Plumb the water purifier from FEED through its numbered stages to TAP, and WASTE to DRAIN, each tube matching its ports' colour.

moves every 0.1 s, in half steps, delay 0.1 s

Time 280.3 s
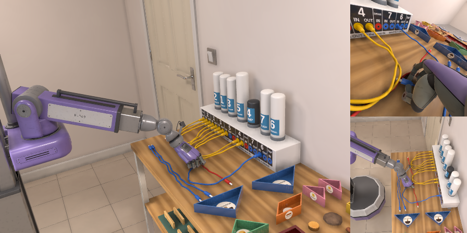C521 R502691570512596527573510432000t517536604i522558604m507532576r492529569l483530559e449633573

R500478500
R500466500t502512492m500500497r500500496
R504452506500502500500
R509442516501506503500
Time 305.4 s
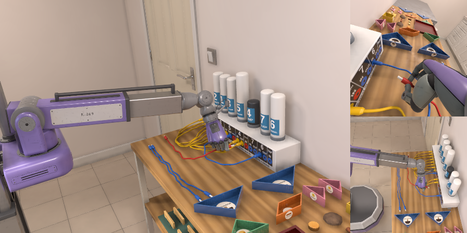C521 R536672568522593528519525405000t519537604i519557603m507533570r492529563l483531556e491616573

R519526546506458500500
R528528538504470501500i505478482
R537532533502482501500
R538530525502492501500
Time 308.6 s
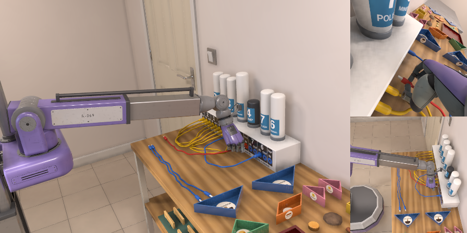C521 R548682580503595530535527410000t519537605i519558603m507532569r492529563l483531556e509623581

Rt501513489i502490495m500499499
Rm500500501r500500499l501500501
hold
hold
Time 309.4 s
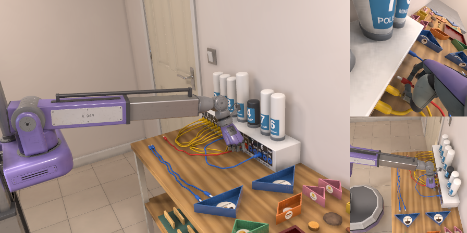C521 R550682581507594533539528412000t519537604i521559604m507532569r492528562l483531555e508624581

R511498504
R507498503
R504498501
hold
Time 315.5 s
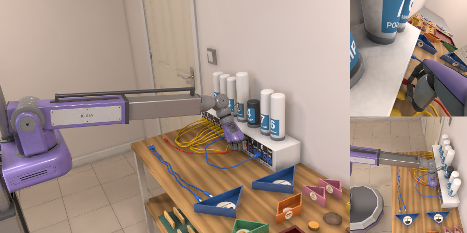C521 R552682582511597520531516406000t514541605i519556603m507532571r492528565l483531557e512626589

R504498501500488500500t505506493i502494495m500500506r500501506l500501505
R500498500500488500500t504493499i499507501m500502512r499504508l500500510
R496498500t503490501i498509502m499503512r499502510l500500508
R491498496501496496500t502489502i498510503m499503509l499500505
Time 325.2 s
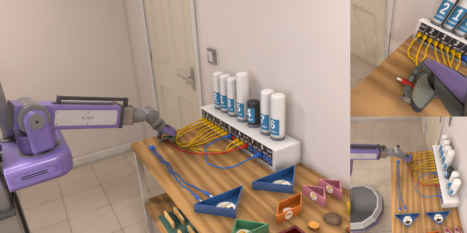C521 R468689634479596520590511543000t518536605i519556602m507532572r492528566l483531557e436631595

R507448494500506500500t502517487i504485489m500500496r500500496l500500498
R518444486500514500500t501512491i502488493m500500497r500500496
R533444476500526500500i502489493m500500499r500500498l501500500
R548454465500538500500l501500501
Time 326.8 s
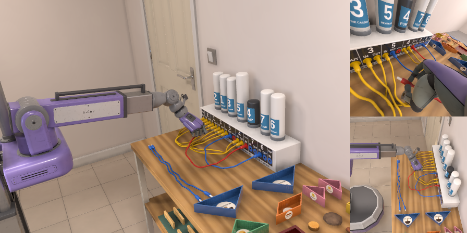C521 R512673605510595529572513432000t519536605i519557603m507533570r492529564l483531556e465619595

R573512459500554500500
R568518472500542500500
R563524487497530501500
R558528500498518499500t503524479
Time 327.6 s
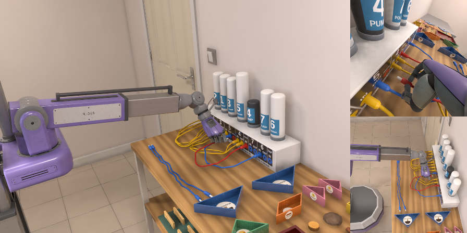C521 R535680600520595523541513410000t519536605i519557603m507532569r492529563l483531555e488626601

R506502502m500500501l501500501
hold
hold
hold
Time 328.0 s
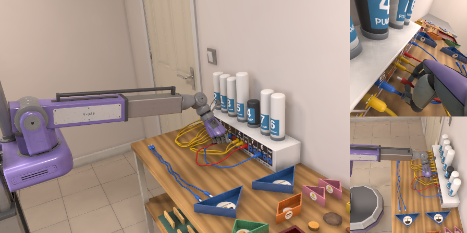C521 R537682601520595523541513410000t518536605i519557603m507532569r492529563l483531555e490627602

R506498500501498496500
R515498501502494494500
R518498503502494494500m500501501r499500500l501500502
R518498504503494497500
R516498504
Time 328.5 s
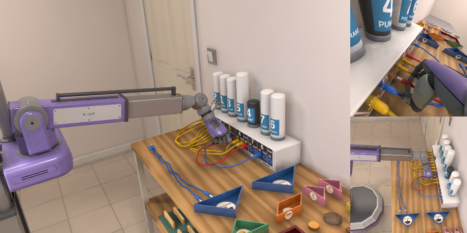C521 R539682602521595524544513411000t518536605i519557603m507532569r492529563l483531555e491627602

R514498503t501515490
R509498504
R507498503
hold
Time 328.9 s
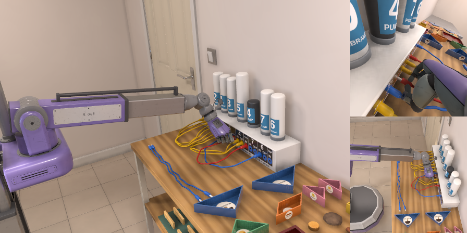C521 R542682603521594525545513412000t518536605i519557603m507533570r492528564l483531556e493627602

Rt502516489i503486491
Rt502519487i504484489
Rt502521484i504482487
Rt503524481i505480484
R502498501t504527477i506477480
R506498502t504528476i506477479
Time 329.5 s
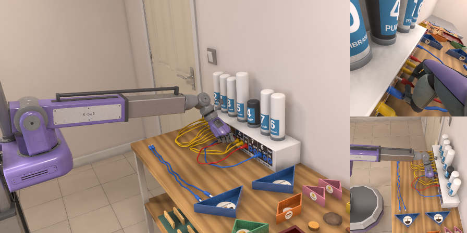C521 R542682603521594525545513412000t518536605i519557603m507533570r492528564l483531556e493627602

R509498504
R513498505500502500500
R511498504500504500500
hold
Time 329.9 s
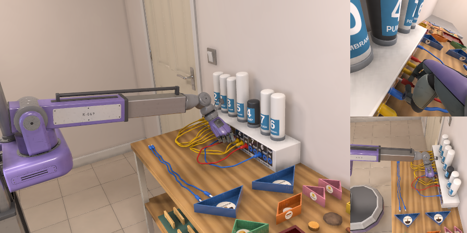C521 R543682603522594525545513412000t517537605i519557603m507533570r492528564l483531556e495627603

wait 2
R502500501t504522483i505481485l500500501
Rt501508495i501493496r500500499l500500501
Rt500499500i500501500r501500500l501500500
Rr501500500l501500500
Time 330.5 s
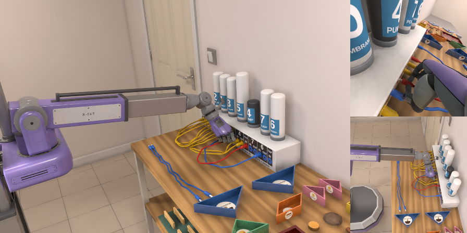C521 R544682603522594525544513411000t516536605i519558603m507533570r492528564l482531556e495627603

Rt500499499r499500500
R502500501t500499499i500501500r499500500
Rt501497499i500503501
Rt501494500i499507502m500500504r500500503l500500503
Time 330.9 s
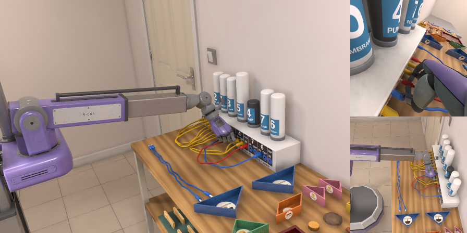C521 R544681603522594525544513411000t516534605i519559603m507533570r492528564l483531556e495627604

Rt502494500i499507502m500501505r500499505l500500509
Rt502494500i499508502m499502511r500501509l500500507
R498504499500500500500i499507502m499503511r500501506l500501509
R487502495499502502500t502497500r500501504
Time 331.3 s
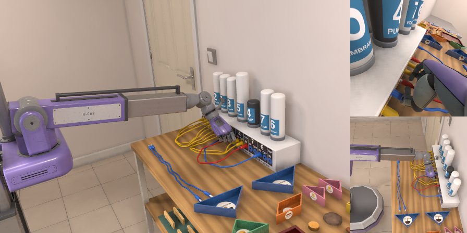C521 R544681604522594525544513411004t517530604i518564604m507534578r492528571l482530563e495627604

R475500488499502504500t501498499i498505502m500501505r500501503l500501505
R465496485499504504500t501499499i499504502m500501503r499501503l500502504
R463490484499502504500t499502500i499500501l500501502
R474490490t499503501i500497500m500501502r499501502l500501502
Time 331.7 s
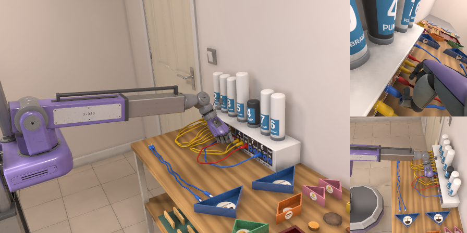C521 R539681602521595523542513410010t519528603i517569606m506536585r492530576l482532569e491626602

R489494496499500502500i501496499r500501501l500500502
hold
hold
hold
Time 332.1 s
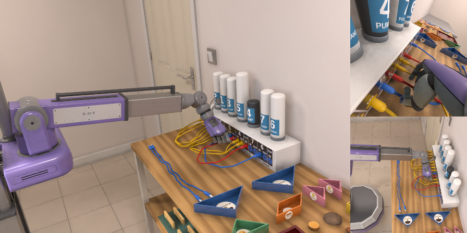C521 R537680601520595523542513410006t517530604i518566605m507536586r491531578l482532570e490626602

R493492495t500499500i500501500
R486486491500502500500
R475476480500506500500
R468472466500512500500
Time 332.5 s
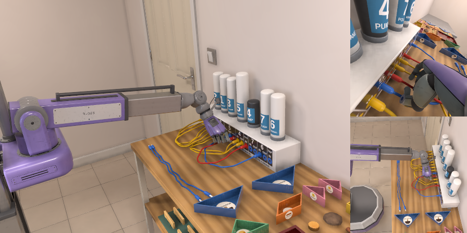C521 R536679601520595523541513410006t517530604i518566605m507536587r491531578l482532570e489625602

R462472443498522499500
R458476420496534499500
R456484400494546498500
R457492388494554500500
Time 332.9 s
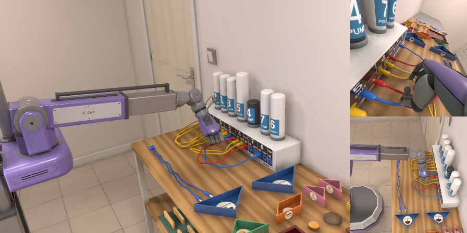C521 R529674589524595518526512404007t517529604i518566605m507536587r491531578l482532570e483620594

R456498379494558500500
R457498375493560502500
R459498377493560502500
R459500377493562502500
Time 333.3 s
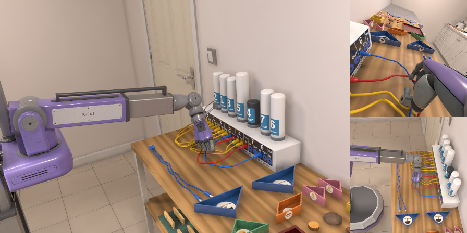C521 R520674566528596505489508401007t517529604i518566605m506536587r491531578l482532570e483621581

R459502377493562502500
R459504377494562504500
R460512378494560504500
R461520383494558504500
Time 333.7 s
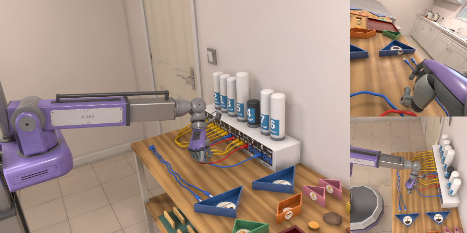C521 R514674545527596492455505411007t517529604i518566605m506536587r491531578l482532570e485621570

R465526395494552504500
R472526410496544505500
R480522435497532503500
R487516456499522502500
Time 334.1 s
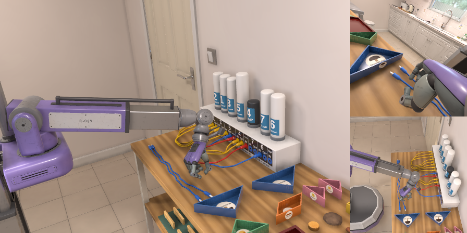C521 R506679523519596480426501433007t517529604i518566605m506536587r491531578l482532570e491627550

R493506480499510502500
hold
R498498499
hold
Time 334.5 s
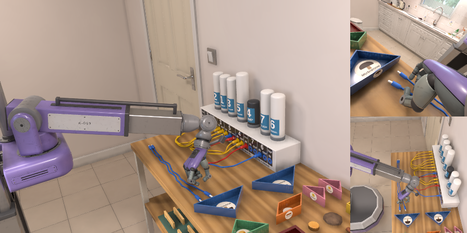C521 R505680519517596479421500438007t517529604i518566605m506536587r491531578l482532570e492628548

hold
R503504497
R507510492
R515520484
R519528479500502500500
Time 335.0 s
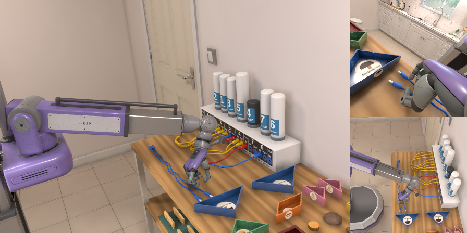C521 R506682518517596478421500438007t517529604i518566605m506536587r491531578l482532570e493630547

R516530480
R511528487
R505524493
R501522498
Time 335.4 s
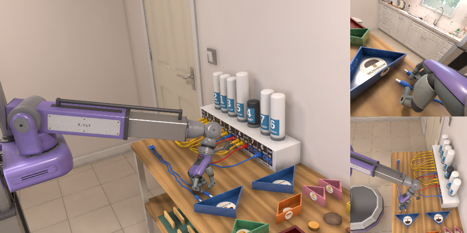C521 R509688515516596478421500439007t517529604i518566605m506536587r491531578l482532570e496635544

R498516499
R497510501
hold
hold
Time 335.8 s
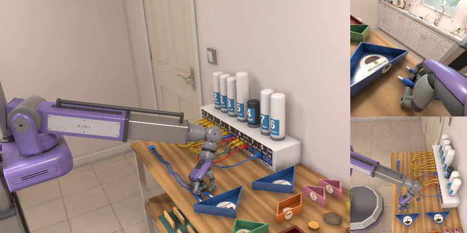C521 R509691515516596478421500439007t517529604i518566605m506536587r491531578l482532570e496637544

Rt500503500i500497500
Rt500505500i500496499
Ri500496499
Ri500496499
Ri501496500
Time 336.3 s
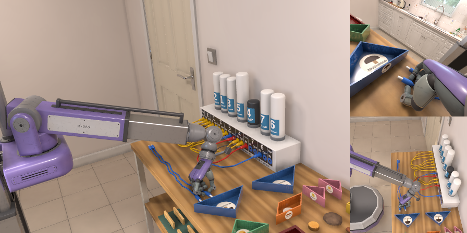C521 R509691515516596478421500439001t518533604i518563604m507536587r491531578l482532570e496637545

Rt500501500i501496500
Rt500502498i500496498
Rt502513492i503487491m500499497r500499496l501500497
Rt503522485i505479483m500498496l502499496
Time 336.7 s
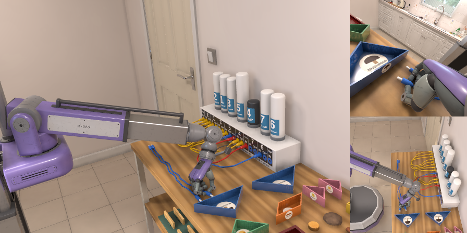C521 R509691515517596478421500439000t518534603i519559604m507536587r491531578l482532570e496637545

Rt502519488i504482486m500498496r500499496
Rt501518490i503485490m500498496r500499496l502500496
Rt501514493i502490495m500498496r500499496l502500496
Rm500499496r500499496
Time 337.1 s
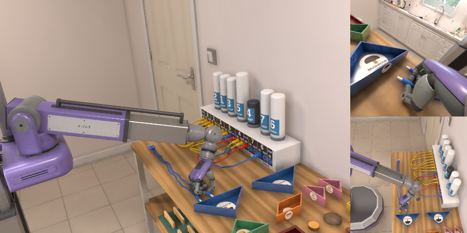C521 R509691515517596478421500439000t518536604i520557602m507534582r492530574l483531565e496637545

Rm500499496r500499496l501499496
Rt502516489i503487491m500499496r500499496l500499496
Rt503519487i504484489m500499496r500499496
Rt503522483i504481485m500499496r500499496l500500498
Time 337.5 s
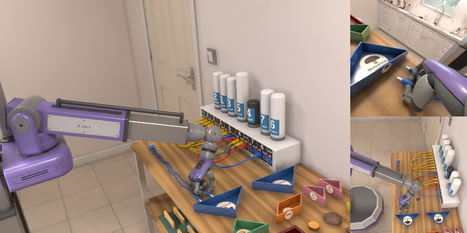C521 R509690515517596478421500439000t518536604i519558603m507533577r492529569l483530560e496637545

R499496497t504524481i505479484m500499496r500500496l500501498
R499490497t504526478i506478481m500500496r500500496
R498476499i505478482
R499460502m500501498r500500497
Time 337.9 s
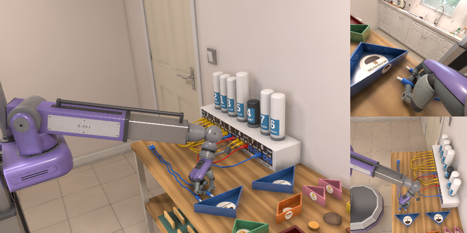C521 R509690515517596478421500439000t518536604i519557603m507532572r492528566l483531557e496636544

R497440507499498497500t504526477m500500498
R494426517496494494500
R486410537492488488500
R481398555490482481500t504524478i505479483l501500500
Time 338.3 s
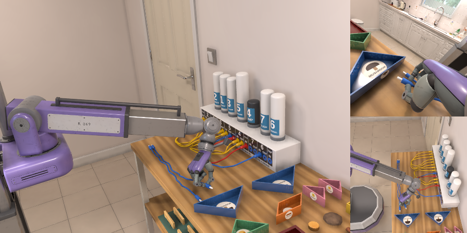C521 R508678517519595477422501437000t518537605i519557603m507532570r492528565l483531557e492625548

R476388574488478476500t504525478
R473386584485474471500t504526477i505478482r500501498
R472386592486474469500t504526476
R471386594487474467500
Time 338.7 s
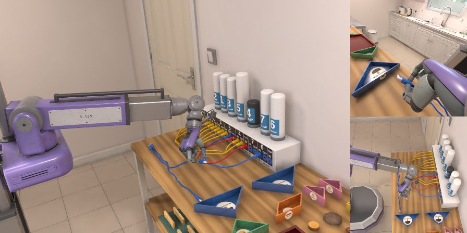C521 R505660529535590474431506428000t518537605i519557603m507532570r492528564l483531556e480612560

R474386593489474468500
R472386590491474467500
R472386590493474467500
R475386589494476466500
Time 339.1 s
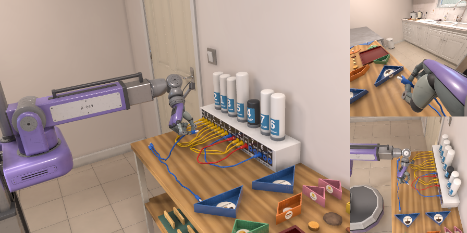C521 R501638547557578475447512416000t518537605i519557603m507532570r492529564l483531556e461598575

R486386587493478467500
R503392578490478469500
R526402567488478474500
R545418557485478477500
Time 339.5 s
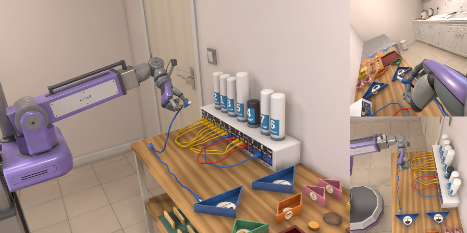C521 R499613565577562483465517408000t518537605i519557603m507532570r492529564l483531556e447583589

R553458552488476487500
R549498551493474497500
R533538553500472511500
R514560552504474517500
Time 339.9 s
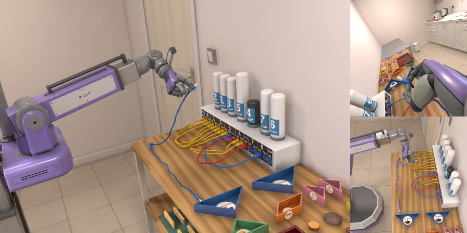C521 R508607576582556491481513403000t518537605i519557603m507532570r492529564l483531556e450583595

R502558541506478517500
R496542526506486513500
R498520512503492508500
R499508504t503525477i504480485
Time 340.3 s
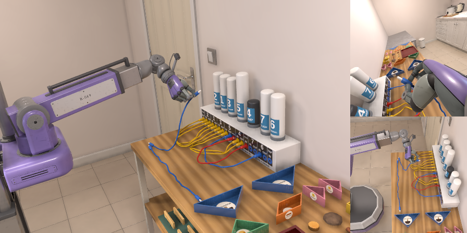C521 R509617583577564502491514401000t518537605i519557603m507532570r492529564l483531556e450586597

Rt503521481i504483489m500500499r499500498l500500499
Rt502517485i502487493m500499498r499499497l500500498
Rt502513488i502491495l500500499
Ri502490494m501500500r500500499
